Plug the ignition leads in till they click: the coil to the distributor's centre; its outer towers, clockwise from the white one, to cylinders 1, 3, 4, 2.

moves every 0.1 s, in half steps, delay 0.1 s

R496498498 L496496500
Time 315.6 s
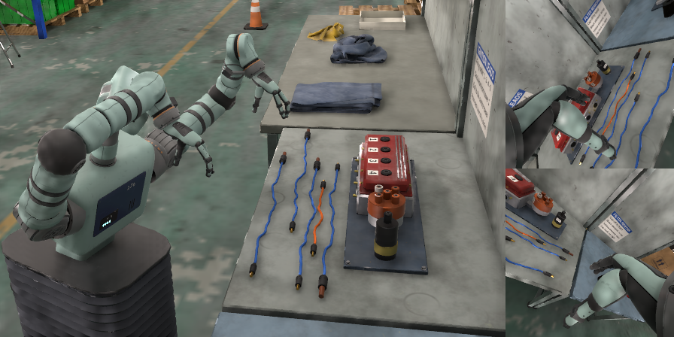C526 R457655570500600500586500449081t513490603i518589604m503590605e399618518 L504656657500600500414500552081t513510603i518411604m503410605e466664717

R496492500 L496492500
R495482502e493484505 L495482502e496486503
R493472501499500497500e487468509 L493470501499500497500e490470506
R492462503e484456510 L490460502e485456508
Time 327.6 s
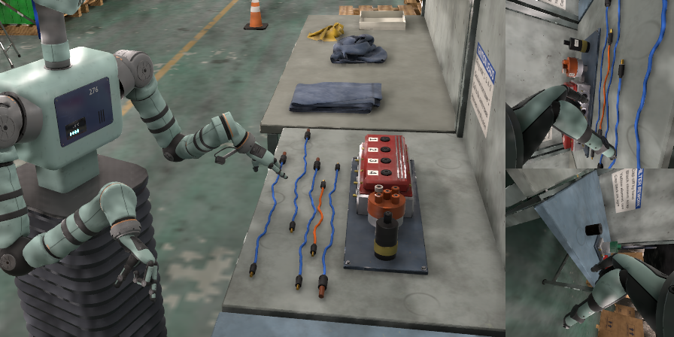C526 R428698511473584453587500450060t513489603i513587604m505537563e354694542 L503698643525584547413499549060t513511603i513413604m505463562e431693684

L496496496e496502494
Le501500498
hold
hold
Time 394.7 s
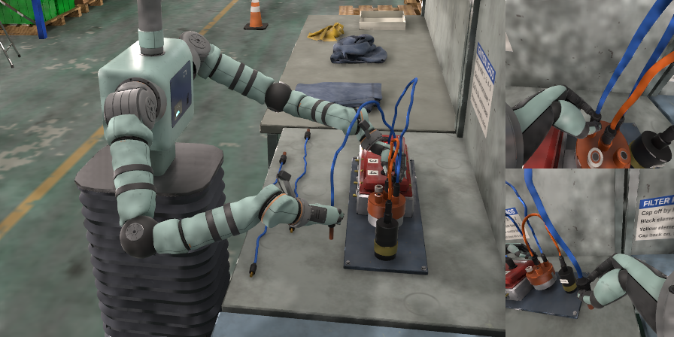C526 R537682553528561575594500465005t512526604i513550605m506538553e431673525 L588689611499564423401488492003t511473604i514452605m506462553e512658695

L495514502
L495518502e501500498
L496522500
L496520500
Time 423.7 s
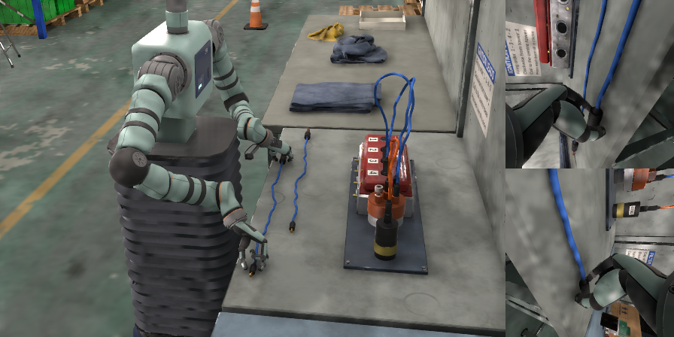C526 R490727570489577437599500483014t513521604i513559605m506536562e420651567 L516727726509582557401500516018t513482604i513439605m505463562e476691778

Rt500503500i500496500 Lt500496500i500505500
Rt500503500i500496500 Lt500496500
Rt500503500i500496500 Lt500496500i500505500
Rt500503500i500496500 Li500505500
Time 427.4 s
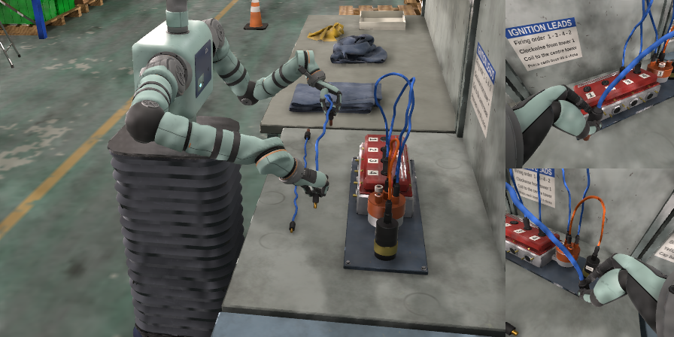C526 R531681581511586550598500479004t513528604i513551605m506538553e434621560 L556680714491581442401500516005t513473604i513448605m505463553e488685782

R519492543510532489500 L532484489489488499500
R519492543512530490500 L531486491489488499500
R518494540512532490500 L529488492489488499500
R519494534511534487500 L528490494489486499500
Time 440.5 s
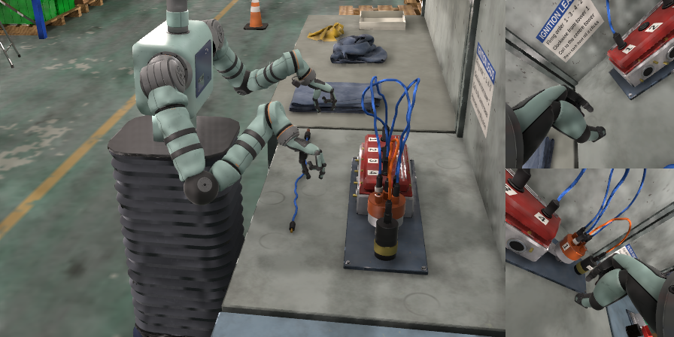C526 R532691621512596474583476449015t513520604i513559605m505536562e457684598 L554690747509600504400509502020t513484604i513438605m505464562e482678798

R474520507478482522500e499496493 L476518539535506502500
R474524507478482522500e500494491 L476520539535506502500
R474526507478482522500 L475522541534506504500
R475528510479482523500 L475524546534506504500
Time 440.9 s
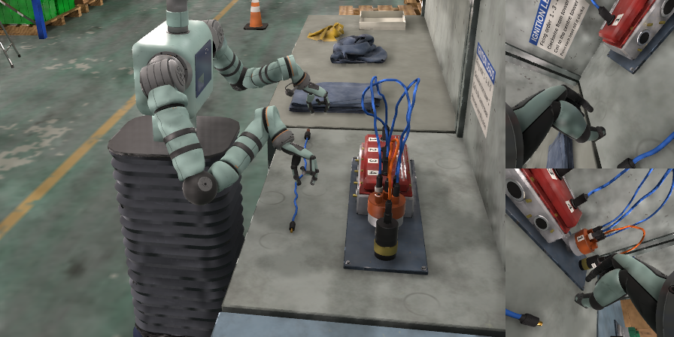C526 R527695622502592460591482463015t513520604i513559605m505536562e456683597 L550694755508596526401506508020t513484604i513438605m505464562e480676801

R473530509479482523500 L474524547533506501500
R474534507479482521500 L472530547533504501500
R476538508479482521500 L472540547532504503500
R479540505484486519500e504494493 L476546539524504501500
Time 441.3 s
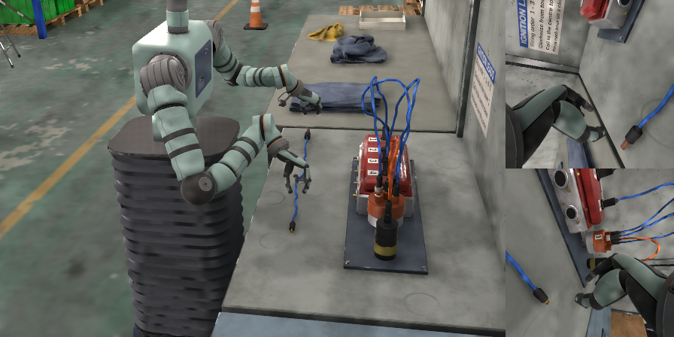C526 R521703624494583445597493479015t513520604i513559605m505536562e455683596 L544701767508587549401502513020t513484604i513438605m505464562e474673807

R485542504489490513500 L484550528513502500500
R492540503494494508500 L490546515e490492511
R496534500 L496536504
R498524499 L497522501500500500500
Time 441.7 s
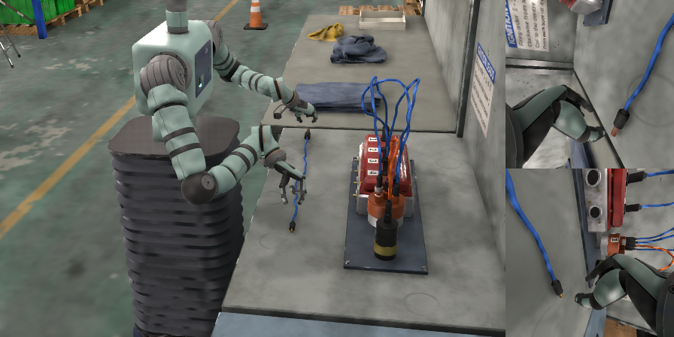C526 R519712624491578437599500486015t513520604i513559605m505536562e456682595 L541711772509582557401500514020t513484604i513438605m505464562e470671811

L498506499
hold
hold
hold
R498512499 L498512499
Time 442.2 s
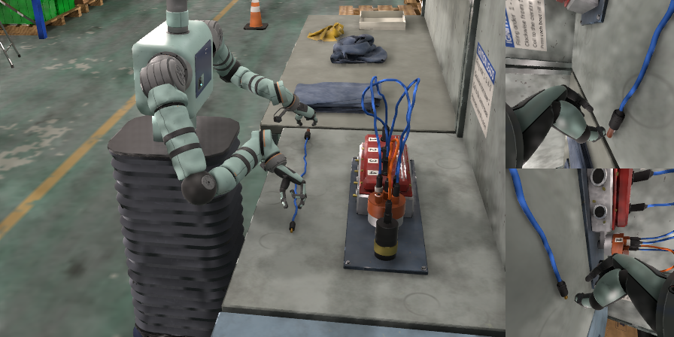C526 R519714624491578438599500486015t513520604i513559605m505536562e456682595 L541714772508582557401500514020t513484604i513438605m505464562e470671810

R496530498 L498528499
R495540493 L500540504
R496542487e504488487 L500544509
R496536482e505486485 L500536513
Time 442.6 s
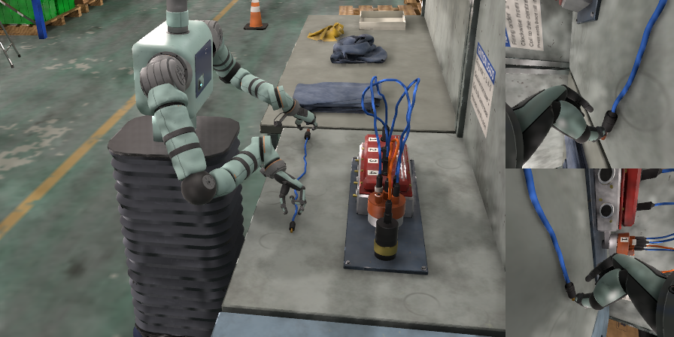C526 R518720624491578438599500485015t513520604i513559605m505536562e456681594 L541719773508582557401500514020t513484604i513438605m505464562e470672810

R496526482e500490487 L500526513
R496514487e499494493 L499516511
R496506491e500496496 L498508508
R497502496e501498498
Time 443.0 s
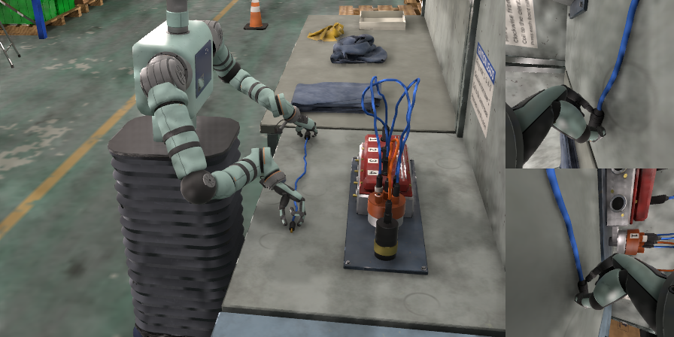C526 R518727620491578438599500485015t513520604i513559605m505536562e456679591 L542727776508582557401500514020t513484604i513438605m505464562e469671810

Re502500501
hold
Rt500503500i500499500 Lt500497500i500502500
Rt500505500i500497500 Lt500495500i500504500
Rt500505500 Lt500495500
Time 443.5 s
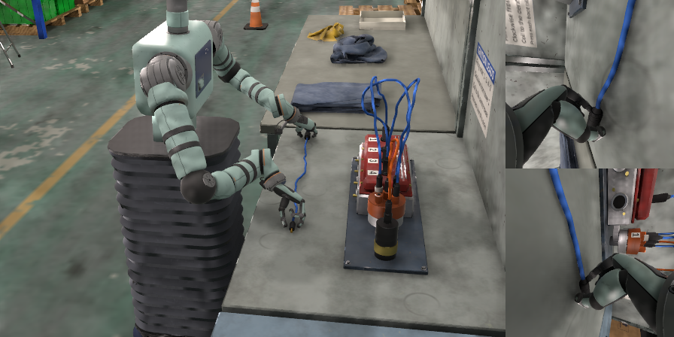C526 R518728620491578438599500486014t513521604i513558605m505536562e456679591 L542727776508582557401500514019t513482604i513439605m505464562e469671811

Rt500504500i500497500 Lt500496500i500504500
Rt500504500i500497500 Lt500496500i500504500
Rt500504500i500497500 Lt500496500i500504500
Rt500504500i500497500 Lt500496500i500504500
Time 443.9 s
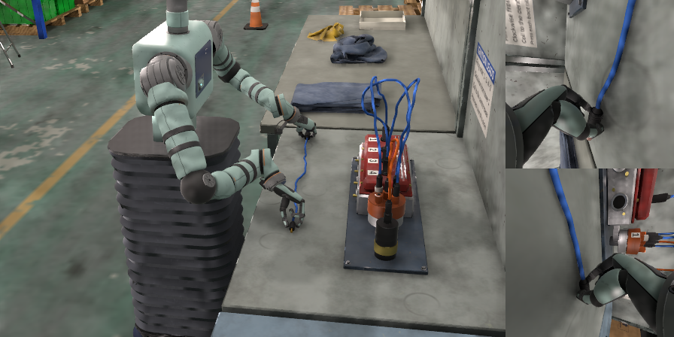C526 R518727620491578438599500486007t513526604i513555605m505536562e456679591 L542727776508582557401500514011t513477604i513443605m505464562e469671811

Rt500504500i500496500 Lt500496500i500504500
Rt500499500i500498500 Lt500497499i500503499
Rt500505499i500496499 Lt500492497i501508497m500500498
Rt501511496i501491497m500500498 Lt501487495i502513495m500500497
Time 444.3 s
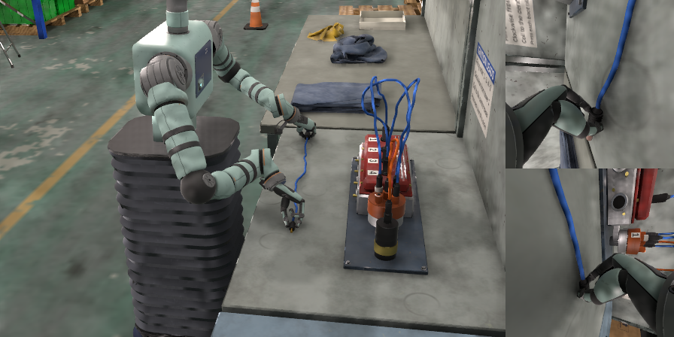C526 R518727620491578438599500486005t513527605i513553605m505536562e456679591 L542727776508582557401500514009t513475605i513445605m505464562e469671811

Rt501516494i502487495m500500497 Lt501487496i502513496
Rt501514495 Lt501487496m500500497
Rt501514495i502486495m500500497 Lm500500497
Rm500500497
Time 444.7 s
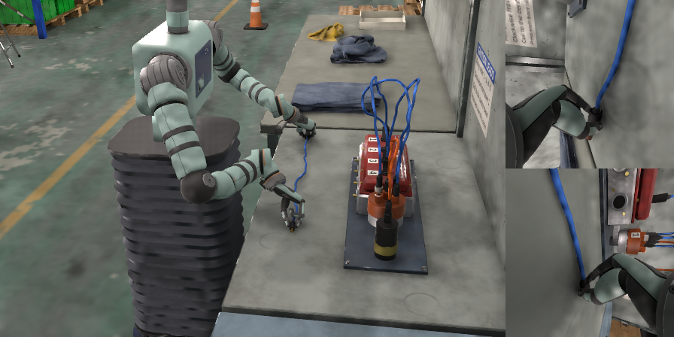C526 R518727620491578438599500486002t513530604i513552605m505536559e456679591 L542727776508582557401500514005t513473604i513448604m506463558e469671811

Li502512496m500500497
Rm500500497
R498496499 L500494500
R498488499508500497500 L499474502490500502500t501488496m500500498
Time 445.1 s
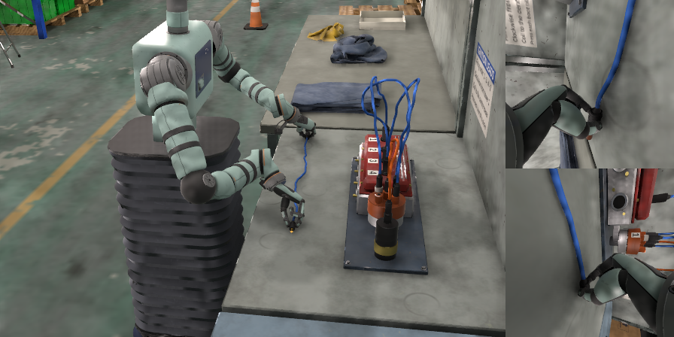C526 R518727620491578438599500486002t513530604i513552605m505537556e456679591 L542727776508582557401500514005t513473604i513448604m506463555e469671811

R499480497520502496500m500500498 L499452502480500504500e501460530
R505478494530502495500 L507428499473500504500e508444538
R515478492534500495500 L516412499466500505500m500499499
R520474492537500494500 L520404496463500506500
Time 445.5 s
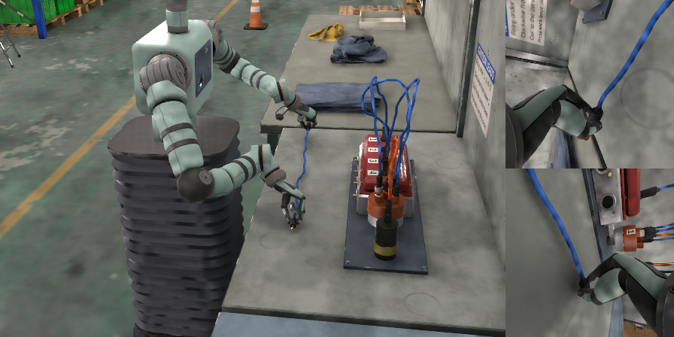C526 R519724620493587452599500485002t513530604i513552605m505537554e455675586 L543716776506590543401500514005t513473603i513448604m506463554e470664816

R520466492537500494500m500501499 L520400492463500506500
R521452490537500494500e494446454 L520402492462500505500
R520434492538500495500 L520408492462500505500
R518416491538500495500 L519420494463500506500
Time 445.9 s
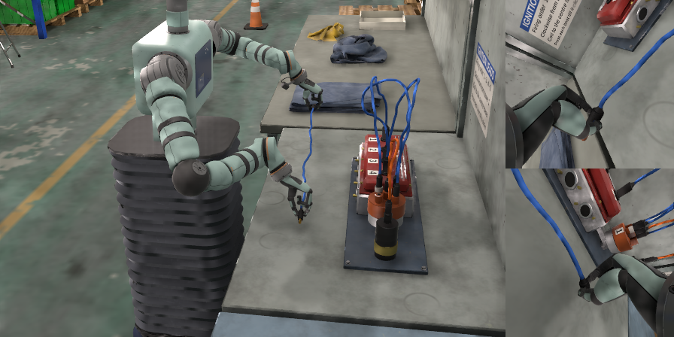C526 R524716619497597478599500485003t513530604i513552605m506537553e454665577 L548695774502599515401500515005t513473603i513448604m506462553e472648823

R520406492537500494500 L521436495464500504500
R525404490537500494500 L526452493462500504500
R532408489537500494500 L532466489462500505500
R541418489537500494500 L540478482463500506500
